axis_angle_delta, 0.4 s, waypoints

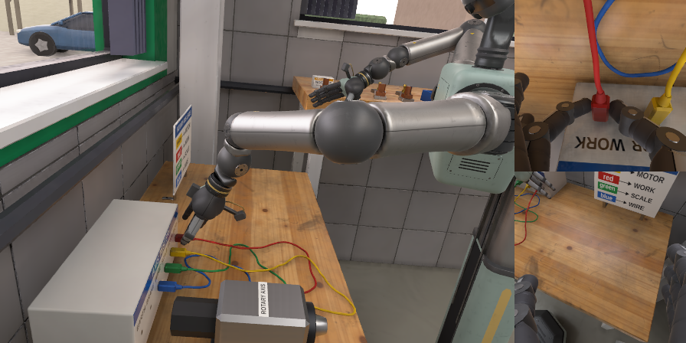R 455 -243 320, 60 55 -58, 73 -68 11, 126, tips 0 -75 145, 23 74 147, 0 74 147, -23 74 147. L 652 359 64, 43 11 -90, -30 95 -2, 15, tips 0 17 144, 23 -77 146, 0 -15 146, -23 -78 145. Base. Camera 261 1050 555, 29 -88 -37, -93 -34 9

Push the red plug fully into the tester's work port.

right position: 0.1 0.0 0.0
left position: -0.2 -0.2 1.4; rotation: 0.31 -0.83 0.47 0.1; gripper: 2.1; thumb: 0.0 0.4 0.0; index: 0.0 0.0 0.0; middle: 0.0 -0.3 0.0; ring: 0.0 0.0 0.0
base: 0.0 0.0 0.0
